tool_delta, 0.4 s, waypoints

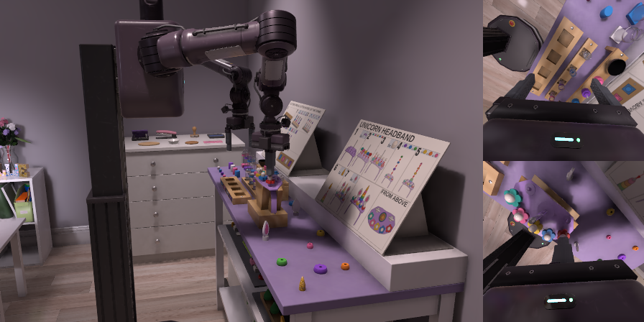R 89 331 1267, 0 100 0, 83 0 -55, 0. L -7 330 1674, 0 100 -1, 75 0 66, 110. Base. Camera 514, 0 23 97, 100 1 0

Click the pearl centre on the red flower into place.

R501498517500500499500 L501500501500501499500 B500500500
